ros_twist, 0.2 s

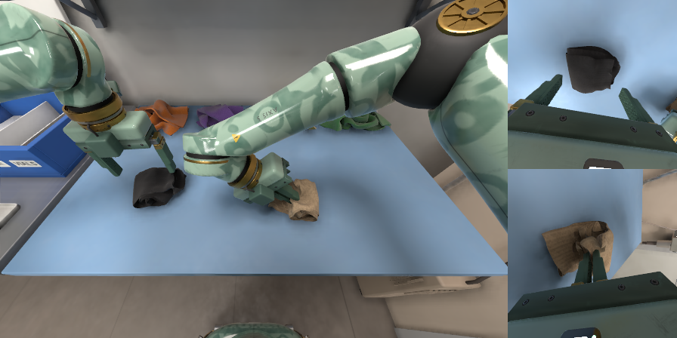R 436 -84 838, 1 -74 -67, -1 -67 74, 5. L 475 237 890, 0 -1 -100, 8 -100 1, 105. Base. Head 0 50. Camera 240 0 1167, 64 0 -77, 0 -100 0

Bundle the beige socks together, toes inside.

right_twist: {linear: {x: 0.008, y: 0.041, z: 0.043}, angular: {x: 0.00, y: 0.00, z: -0.09}}
right_gripper: {position: 0.000}
left_twist: {linear: {x: 0.000, y: 0.000, z: 0.000}, angular: {x: 0.00, y: 0.00, z: 0.00}}
left_gripper: {position: 0.105}
cmd_vel: {linear: {x: 0.000, y: 0.000}, angular: {z: 0.00}}
head: {pan: 0.00, tilt: 0.00}
